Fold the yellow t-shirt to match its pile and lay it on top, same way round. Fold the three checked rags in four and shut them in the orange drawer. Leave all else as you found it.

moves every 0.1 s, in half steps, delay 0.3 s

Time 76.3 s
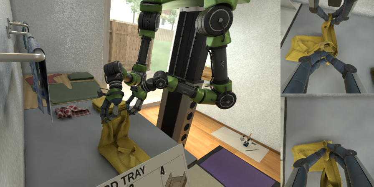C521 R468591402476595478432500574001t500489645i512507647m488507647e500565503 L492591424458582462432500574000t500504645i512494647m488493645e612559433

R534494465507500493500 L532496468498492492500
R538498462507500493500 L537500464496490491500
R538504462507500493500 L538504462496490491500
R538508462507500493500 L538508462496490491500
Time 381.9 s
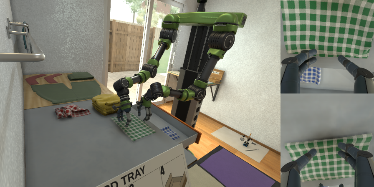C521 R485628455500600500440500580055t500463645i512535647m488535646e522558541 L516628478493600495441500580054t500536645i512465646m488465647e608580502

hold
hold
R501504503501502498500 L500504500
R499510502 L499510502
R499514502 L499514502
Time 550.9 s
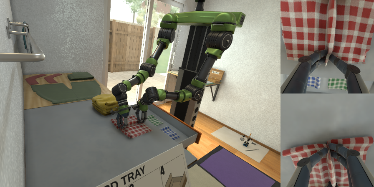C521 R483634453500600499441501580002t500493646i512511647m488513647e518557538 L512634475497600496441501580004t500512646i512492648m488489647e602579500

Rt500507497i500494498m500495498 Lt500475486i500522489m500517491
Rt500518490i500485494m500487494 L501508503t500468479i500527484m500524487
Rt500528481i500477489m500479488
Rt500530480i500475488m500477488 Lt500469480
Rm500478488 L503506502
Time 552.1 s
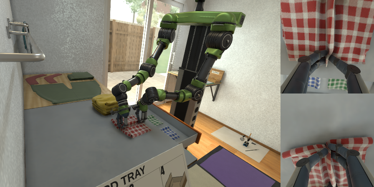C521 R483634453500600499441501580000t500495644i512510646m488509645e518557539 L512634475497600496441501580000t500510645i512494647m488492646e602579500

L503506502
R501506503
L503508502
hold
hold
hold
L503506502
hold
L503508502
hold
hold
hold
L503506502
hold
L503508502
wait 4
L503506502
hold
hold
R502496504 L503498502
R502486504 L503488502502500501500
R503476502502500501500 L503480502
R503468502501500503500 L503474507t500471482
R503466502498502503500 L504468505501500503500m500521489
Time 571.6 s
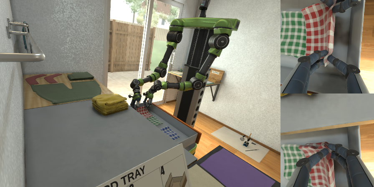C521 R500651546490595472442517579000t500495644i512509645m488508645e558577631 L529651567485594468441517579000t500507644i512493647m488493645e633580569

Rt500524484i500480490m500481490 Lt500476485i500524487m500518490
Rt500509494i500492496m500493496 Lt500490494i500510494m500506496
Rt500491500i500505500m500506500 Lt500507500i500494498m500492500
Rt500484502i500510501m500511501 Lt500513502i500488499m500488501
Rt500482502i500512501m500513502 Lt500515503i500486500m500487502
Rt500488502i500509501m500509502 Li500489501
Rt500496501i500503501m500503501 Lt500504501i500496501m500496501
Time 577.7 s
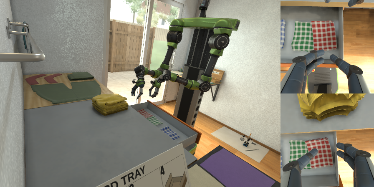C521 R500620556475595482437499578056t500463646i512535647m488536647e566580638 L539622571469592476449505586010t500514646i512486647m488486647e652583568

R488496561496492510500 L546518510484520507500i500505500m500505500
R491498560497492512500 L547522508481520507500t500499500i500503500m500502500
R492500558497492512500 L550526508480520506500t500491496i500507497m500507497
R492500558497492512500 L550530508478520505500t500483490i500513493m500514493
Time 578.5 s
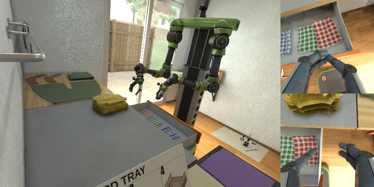C521 R495619576466591474430494572060t500461646i512538647m488538647e575582647 L554629574455583466468521593000t500501644i512496645m488496645e671581566

R495498553498492511500 L541536507481518504500t500501500i500499500m500499500
R495498549498492511500 L534542502481516504500t500503501i500498501m500498501
R495500546500492512500 L528548501482516503500t500503501i500498501m500498501
R493500545500492512500 L526550500482514503500
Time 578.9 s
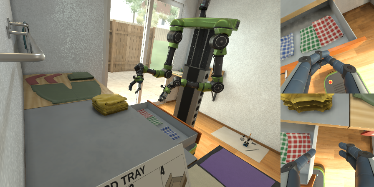C521 R493619586462588471427491568060t500461646i512538647m488538647e579583650 L561634575449577462478531593000t500500643i512497645m488497645e679579564

R495500546500492512500 L526550500480514502500m500499500
R496500545498492511500 L524550499479514503500t500501500
R497498543498492511500 L515550495482514503500
R499500539498494511500 L502550489485512502500
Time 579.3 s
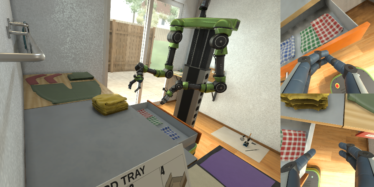C521 R492619593458585469425487565060t500461646i512538647m488538647e583583652 L566641575444572459485540590000t500503644i512495646m488495646e682578561

R502500539500494512500 L492548486486510500500
R503500537501494510500 L491546485487510501500
R502498527500494507500 L495532490
L499516494496504500500
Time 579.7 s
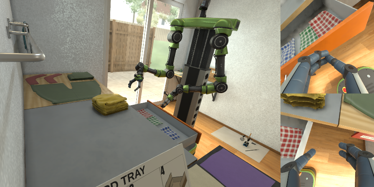C521 R491619600454582466423483561060t500461646i512538647m488538647e586582653 L567650573440567456491550586000t500503643i512495646m488495646e681578561

hold
hold
hold
L494506494496500507500
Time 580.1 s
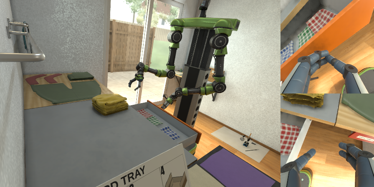C521 R491619604452580464422480559060t500461646i512538647m488538647e588582653 L566655572438564455494554584000t500503643i512495646m488495646e680579562

L489512491491500511500
L485516486488500516500
L484514488488500516500
L484510488
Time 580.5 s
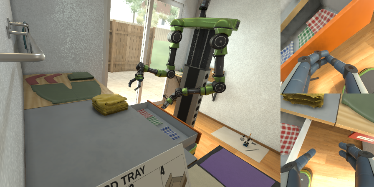C521 R491619604452580464422480559060t500461646i512538647m488538647e588582653 L565656571437562453493555583000t500503643i512495646m488495646e679579562

R502500501 L482504487
L479500484
L476500482499500502500t500501500
L469500478t500501500
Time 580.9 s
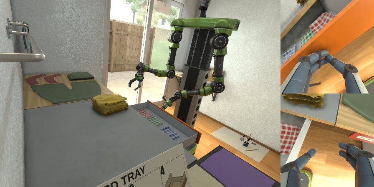C521 R491619604452580464422480559060t500461646i512538647m488538647e588582653 L562658568433555450489559580000t500503643i512495645m488495646e677580562

L462500474
L458500469
L453498466
L450498464
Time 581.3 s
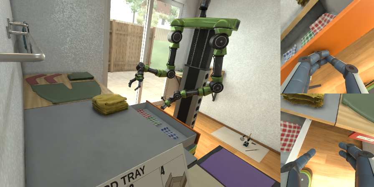C521 R491619604452580464422480559060t500461646i512538647m488538647e588582653 L558658565432554450489559580000t500504643i512496645m488495646e674580565

L446498462t500501500i500497501
L445498460
L445498460
L445498460
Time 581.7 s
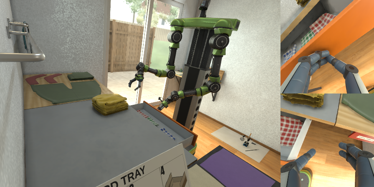C521 R491619604452580464422480559060t500461646i512538647m488538647e588582653 L550658559432554450489559580000t500504643i512497645m488495646e668582567

L445498460
L446498459
L446498459m500501500
L446498459
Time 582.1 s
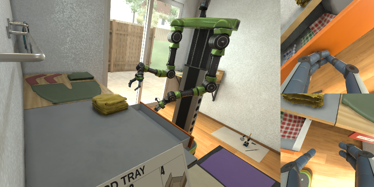C521 R491619604452580464422480559060t500461646i512538647m488538647e588582653 L541658553432554450489559580000t500504643i512496645m488495646e660582568

L446498459
L445498460
L446498462
L448498463
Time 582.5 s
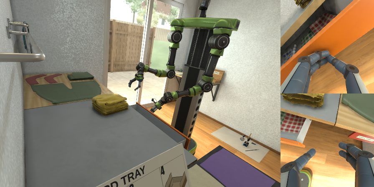C521 R491619604452580464422480559060t500461646i512538647m488538647e588582653 L532658546432554450489559580000t500505643i512497644m488495646e651582568

L450496464m500501500
L451496465
L455496467
L460496470
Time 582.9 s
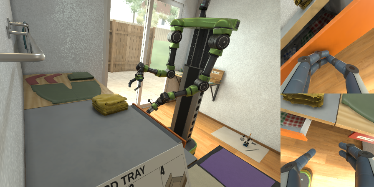C521 R491619604452580464422480559060t500461646i512538647m488538647e588582653 L524658540432554450489559580000t500505643i512496644m488495646e641582566

L463498472
L468498475
L472498477
L474496481
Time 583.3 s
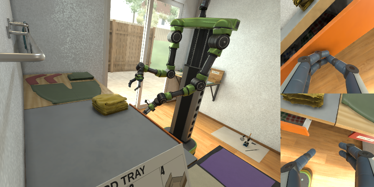C521 R491619604452580464422480559060t500461646i512538647m488538647e588582653 L517658535432554450489559580000t500505643i512497644m488496646e633580564

L477498483
L481498486
L486498489
L491498492
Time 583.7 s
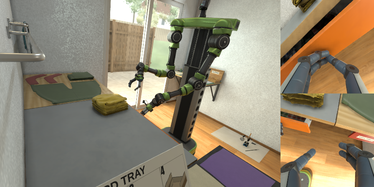C521 R491619604452580464422480559060t500461646i512538647m488538647e588582653 L512658532432554450489559580000t500505643i512497644m488496646e627578562

hold
hold
hold
hold
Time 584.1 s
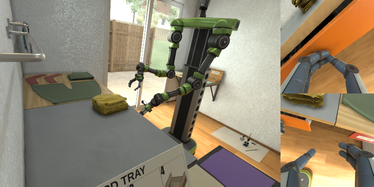C521 R491619604452580464422480559060t500461646i512538647m488538647e588582653 L510658530432554450489560580000t500505643i512497644m488496646e625578561

L498498499
L495498497
L493498496
L492498495
L492498495
L493498493
L493498493
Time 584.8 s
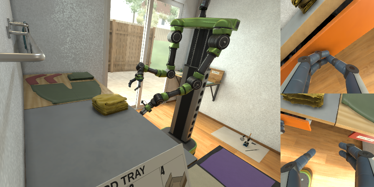C521 R491619604452580464422480559060t500461646i512538647m488538647e588582653 L510658530432554450489560580000t500505643i512497644m488496646e624577561

L493498493
L493498496
L493498496
L493498496
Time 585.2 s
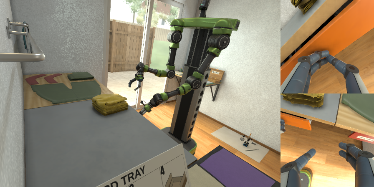C521 R491619604452580464422480559060t500461646i512538647m488538647e588582653 L508658529432554450489559580000t500505643i512497644m488496646e622576560

L493496493
L493496493
L493498493
L492498495
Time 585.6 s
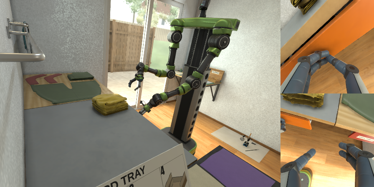C521 R491619604452580464422480559060t500461646i512538647m488538647e588582653 L507658528432554450489559580000t500505643i512496645m488496646e621576560

L492498495
L492498495
L492498495
L492498495t500499501
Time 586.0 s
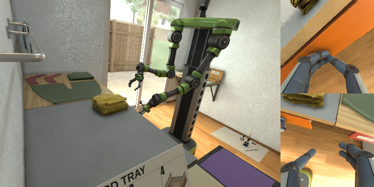C521 R491619604452580464422480559060t500461646i512538647m488538647e588582653 L506658527432554450489560580000t500505643i512496644m488496646e619575559

L492498495
L493498496t500499500i500498501
L493496496
L494496494
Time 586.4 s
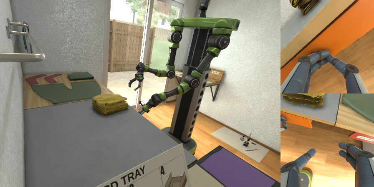C521 R491619604452580464422480559060t500461646i512538647m488538647e588582653 L505658526432554450489559580000t500505644i512496645m488496646e617574559

L493496493
hold
hold
Li500497502
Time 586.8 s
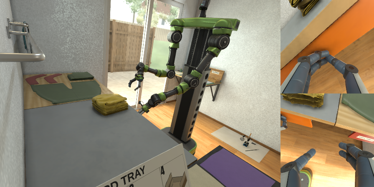C521 R491619604452580464422480559060t500461646i512538647m488538647e588582653 L504658525432554450489559580000t500504644i512496645m488496646e616574558

hold
L496498500
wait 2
L509494508t500503501i500494503m500498500
L523490517t500517503i500481504m500485502
L536488525t500531502i500473503m500477501
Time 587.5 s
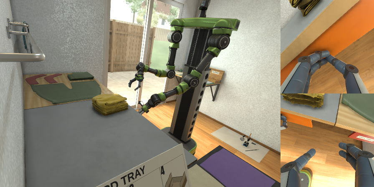C521 R491619604452580464422480559060t500461646i512538647m488538647e588582653 L504658525432554450489560580000t500505644i512497644m488496646e615573558

L544488528t500533501i500472501m500474501
L546482524501500498500i500477499m500477499
L548474518t500511499i500486499
L548470514t500503499i500493499
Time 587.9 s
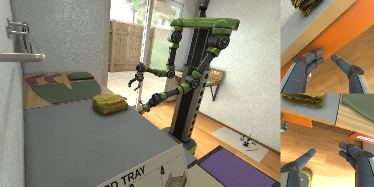C521 R491619604452580464422480559060t500461646i512538647m488538647e588582653 L508657528432554450489559580037t500530646i512475648m488477648e623577561

L548468514
L546468513
L546468513500500500500t500499500
L546468513501500498500i500501500
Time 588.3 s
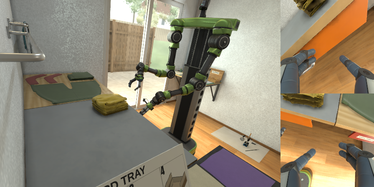C521 R491619604452580464422480559060t500461646i512538647m488538647e588582653 L516652531433555451490559580061t500540645i512461647m488463647e634580563

L547466511
L547462508
L550460503503498499500
L549456500
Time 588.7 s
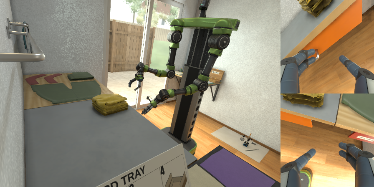C521 R491619604452580464422480559060t500461646i512538647m488538647e588582653 L523647533433556451490559580060t500540645i512461647m488462647e643582566

L549456498
L548454499502498501500
L548454499503498502500
L548454499504498500500
